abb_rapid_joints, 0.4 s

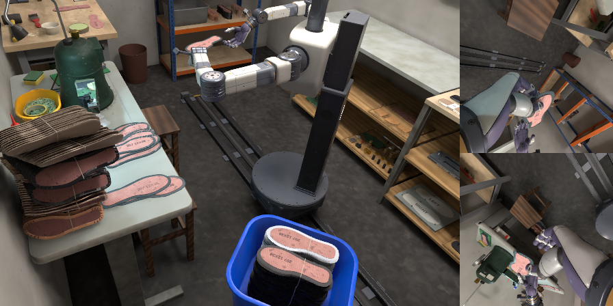R joints 95 69 -100 119 -85 30 -17, 554 -151 926, 51 86 2, 13 -5 -99, 47, tips 15 16 125, 21 78 126, 4 78 126, -12 78 121, -28 80 109. L joints 83 57 -89 110 -95 26 -12, 610 99 925, 50 -86 12, -21 2 98, 0, tips 15 -38 125, 21 -53 126, 4 -51 125, -12 -48 122, -27 -49 109. Torso joints 546. Base. Camera -294 1535 1706, 31 -69 -65, -89 -46 6
T_ROB_R: MoveAbsJ [95.0,69.2,-100.0,119.2,-85.1,30.2,-16.9], vmax, fine, tool0;
T_ROB_R: g_MoveTo 47.1;
T_ROB_R: Set_thumb [15.2,15.6,124.7];
T_ROB_R: Set_index [21.1,77.8,125.5];
T_ROB_R: Set_middle [3.7,77.7,125.7];
T_ROB_R: Set_ring [-12.4,78.1,121.4];
T_ROB_R: Set_little [-27.6,80.1,109.4];
T_ROB_L: MoveAbsJ [83.3,57.4,-89.5,109.8,-94.6,25.9,-11.8], vmax, fine, tool0;
T_ROB_L: g_MoveTo 0.0;
T_ROB_L: Set_thumb [15.2,-37.6,124.6];
T_ROB_L: Set_index [20.8,-52.8,126.2];
T_ROB_L: Set_middle [4.5,-50.8,124.7];
T_ROB_L: Set_ring [-12.0,-48.1,121.8];
T_ROB_L: Set_little [-27.2,-49.0,109.5];
Set_torso [546.2];
Set_base [0.0,0.0,0.0];

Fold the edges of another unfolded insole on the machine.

T_ROB_R: Set_thumb [15.3,16.5,124.6];
T_ROB_R: Set_index [21.0,77.2,125.7];
T_ROB_R: Set_ring [-12.4,78.3,121.4];
T_ROB_R: Set_little [-27.5,79.8,109.3];
T_ROB_L: Set_thumb [17.0,-52.2,119.6];
T_ROB_L: Set_index [19.8,-45.3,123.7];
T_ROB_L: Set_middle [4.6,-48.1,123.6];
T_ROB_L: Set_ring [-11.9,-45.4,120.4];
T_ROB_L: Set_little [-28.0,-49.8,109.4];
Set_base [0.1,-0.1,0.0];
